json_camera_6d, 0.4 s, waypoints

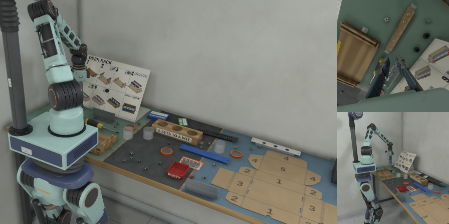R -471 -64 1900, -9 89 45, -36 -45 82, 24. Base. Camera 962, 9 -89 -45
{"arm": {"position": [-0.471, -0.064, 1.900], "rotation": [-0.929, 0.092, -0.358, -0.359, -0.451, 0.817], "gripper": 0.024}, "base": [0.000, 0.000, 0.000]}

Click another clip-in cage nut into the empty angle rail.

{"arm": {"position": [-0.537, -0.061, 1.882], "rotation": [-0.937, -0.229, 0.262, 0.337, -0.406, 0.850], "gripper": 0.024}, "base": [0.000, 0.000, 0.000]}
